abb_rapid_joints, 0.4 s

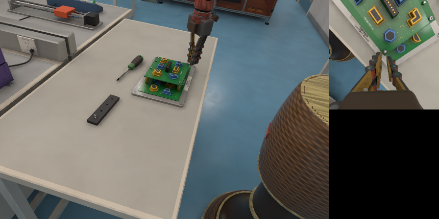R joints 21 24 35 88 1 33 -88, 564 -207 73, 0 0 -100, 91 -41 0, 13. Torso joints 261. Camera 335 660 531, 27 -71 -65, -90 -43 11
MoveAbsJ [21.4,24.4,34.5,87.7,0.6,33.1,-87.9], vmax, fine, tool0;
g_MoveTo 12.8;
Set_torso [260.8];

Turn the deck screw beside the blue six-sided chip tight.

MoveAbsJ [18.8,25.5,34.1,86.3,0.3,33.8,-85.1], vmax, fine, tool0;
